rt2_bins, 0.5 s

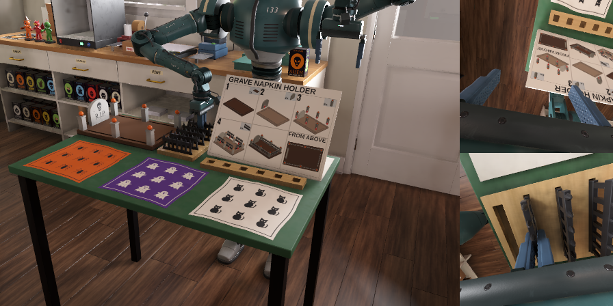R 321 -128 43, 0 0 -100, 100 1 0, 6. L 374 371 373, 0 0 -100, 0 -100 0, 110. Base. Camera 1633 599 634, -82 -38 -42, -43 90 2

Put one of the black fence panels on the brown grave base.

0 128 127 181 127 129 128 246 128 128 128 128 128 128 0 128 128 128
